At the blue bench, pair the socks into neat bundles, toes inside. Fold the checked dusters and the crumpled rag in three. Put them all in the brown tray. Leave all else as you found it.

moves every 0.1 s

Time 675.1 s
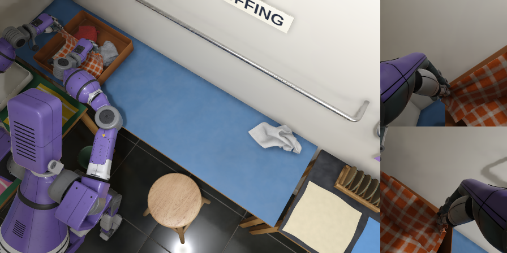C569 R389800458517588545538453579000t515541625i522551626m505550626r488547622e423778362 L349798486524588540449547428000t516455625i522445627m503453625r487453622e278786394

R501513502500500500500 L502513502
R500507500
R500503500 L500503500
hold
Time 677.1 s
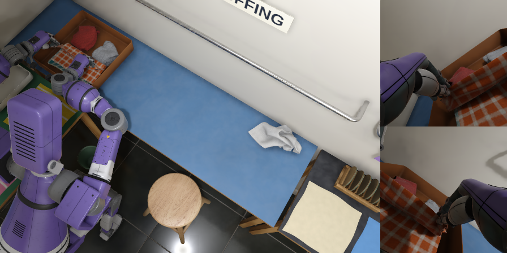C569 R382813446516588544536453581000t515541625i522551626m505550626r488547622e427784361 L341811472524588541451547427000t516455625i522445627m503453625r487453622e265787381

R493510490499500500500 L493512489499500500500
R494510490e500501500 L494511490499500500500
R494511490498499500500 L494512490498500501500
R495510491 L494511490
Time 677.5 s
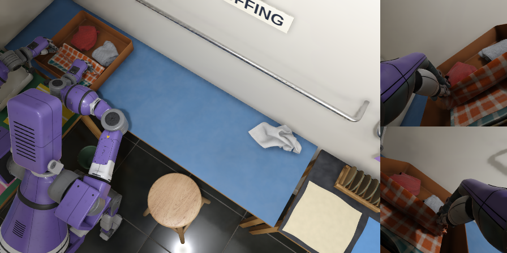C569 R379817442516589543536454581000t515542625i522551626m505550626r488547622e427785361 L338816468523589539451546426000t516455625i522445627m503453625r487453622e262787378

R495509492498500500500 L495509491498500500500
R496507493 L496508493
R497505495499500500500 L497506495499499500500
R499503497 L498504497
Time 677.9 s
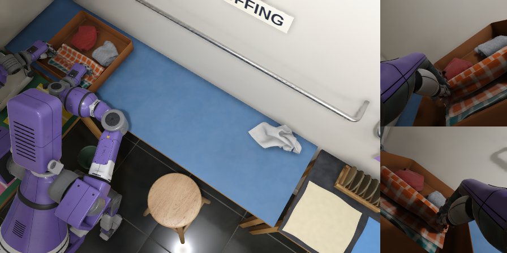C569 R377820439516590541536456582000t515542625i522551626m505550626r488547622e427787361 L336819465523590538451544425000t516455625i522445627m503453625r487453622e261786375

hold
hold
hold
R498500498 L499499498500501500500
R497500495 L498499496
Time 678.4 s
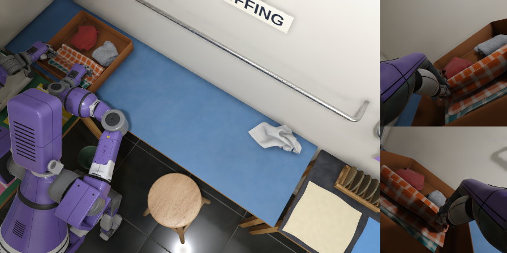C569 R377821438516590541536456582000t515542625i522551626m505550626r488547622e427787361 L336820464523590538451544425000t516455625i522445627m503453625r487453622e260786375

R496499494501500500500 L497499495501501500500
R496499494 L497499495501501500500
R496500494 L496499495
R496500494501501500500 L496500495500501499500
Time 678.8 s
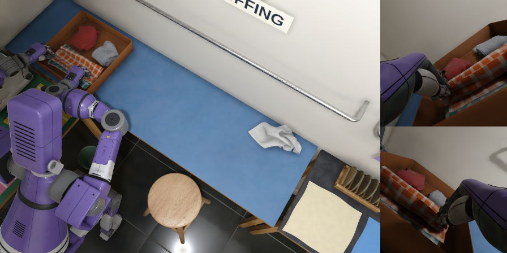C569 R376821436516589542536455582000t515542625i522551626m505550626r488547622e427787361 L335820462523589538450545426000t516455625i522445627m503453625r487453622e259785372

L498500497
hold
hold
Lm503511493
Rt504532484i497482491m500494495r500504500 Lt503470485i497522491m502505496r500496501
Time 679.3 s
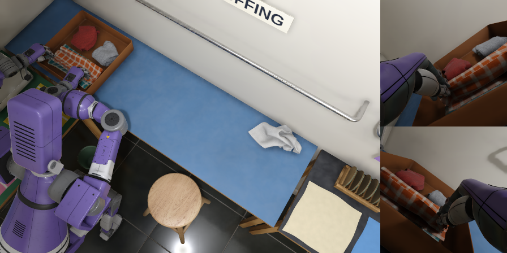C569 R375820435517589542536455581000t515541625i522551626m505550626r488547622e426788362 L334819461524589538450545426000t516455625i522445627m503453625r487453622e258785371

R500499500t501508495i499500498m499507499r499515502 L501499501t500494496i499504497m501491499r499485502
R500499501t500486499i499515500m500515500r499519501 Lt499515499i499490499m501481501r500482500
R501498501499500499500t500481500i499518500m500513500r500519501 L501499501t498519499i498490498m501480500r500483499
Rt501479500i499518499m500515500r501510499 L501499501t498524499i498484498m501482500r501490499
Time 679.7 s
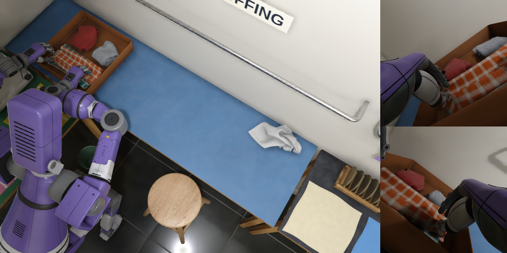C569 R375820435517589541536455582021t515529625i521566626m504564625r487567623e426787362 L334819462524589538450545426018t515469624i521437625m504435625r487434622e259785372

R501499501t500490500i500508500m500508500r501505499 Lt499512500i499491499m500492499r500494500
R501499501t500498500i500501500m500504500 L501499501t500504500i500496500m500498500
Rr500501499
L500499500
Rt500501500 L500499500
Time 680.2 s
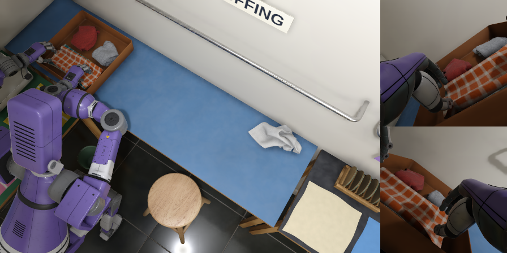C569 R375820436517589541536455582031t515523625i521569626m504570625r488570622e426787362 L335819462525589538450545426031t515476624i521430625m504430625r487431622e259785372

hold
R500500501
hold
hold
